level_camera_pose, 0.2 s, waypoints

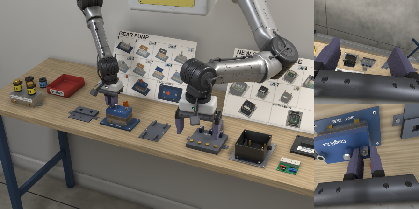R -247 1117 1932, 0 100 0, -89 0 46, 17. L 81 791 1194, 0 100 0, -94 0 34, 94. Base. Camera 1206, -2 51 86, 100 4 0
R438779733500600500411500546017 L520698548500600500406500534094 B500500500

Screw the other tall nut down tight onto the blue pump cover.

R438779733500600500411500545027 L520698549
